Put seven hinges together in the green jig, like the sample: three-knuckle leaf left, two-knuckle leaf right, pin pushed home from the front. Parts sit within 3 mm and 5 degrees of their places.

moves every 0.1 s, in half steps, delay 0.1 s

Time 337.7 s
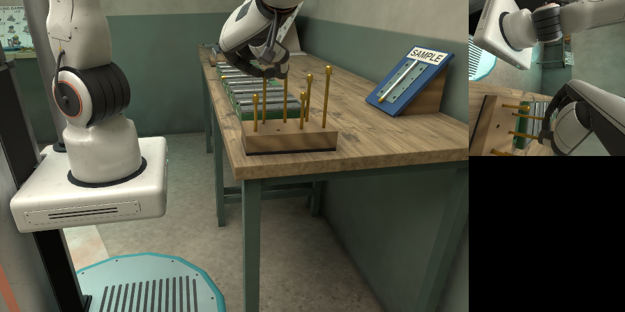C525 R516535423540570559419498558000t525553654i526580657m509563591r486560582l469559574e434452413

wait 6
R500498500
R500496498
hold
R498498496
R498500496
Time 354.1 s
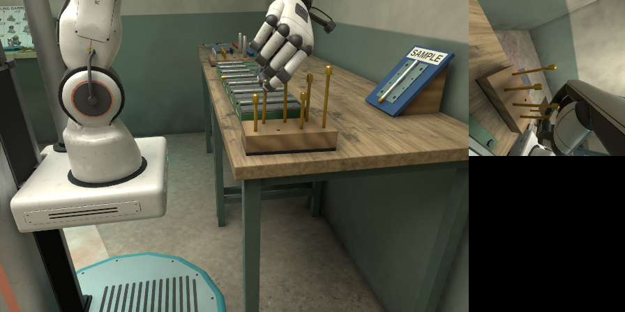C525 R513542420440579490516500401000t524551654i526579656m509562590r486559580l469559573e450455425

R498486500
R498472498
R500460498
R498456500500500498500
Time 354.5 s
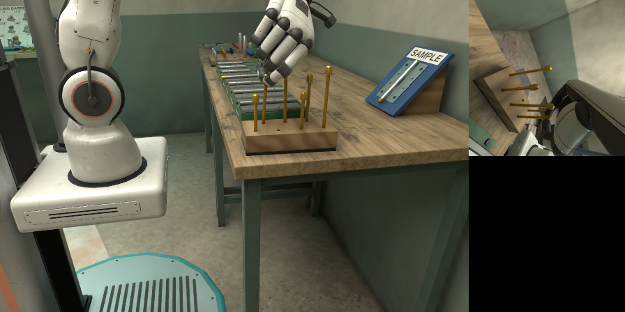C525 R513538421440579490516500401000t524551654i526579656m509564590r486560580l469559572e450455425

R492456506501500490500
R487460513503500478500
R479476523506502460500
R472490536507502446500
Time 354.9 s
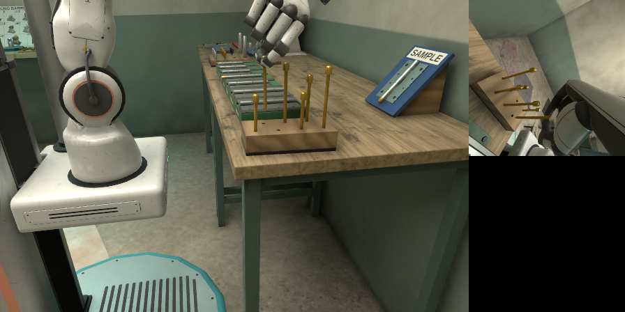C525 R512530423450586491516499401000t524551654i526579656m509564589r486560580l469559572e443454423

R461500552508502437500
R454508567510502433500
R452514575511502441500
R453518581509502449500
